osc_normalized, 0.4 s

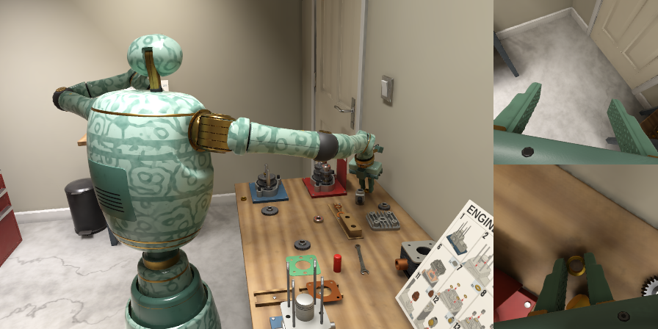R 627 -489 33, 28 -2 -96, -8 -100 0, 21. L 483 413 306, 70 -3 -72, -4 -100 -1, 79. Base. Camera -711 -938 691, 74 56 -37, 59 -81 -6

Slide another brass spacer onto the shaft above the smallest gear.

[-0.236, 0.020, 0.213, -0.006, 0.024, 0.014, 0.98, 0.000, 0.000, 0.000, 0.000, 0.000, 0.000, -0.43, 0.000, 0.000, 0.000]
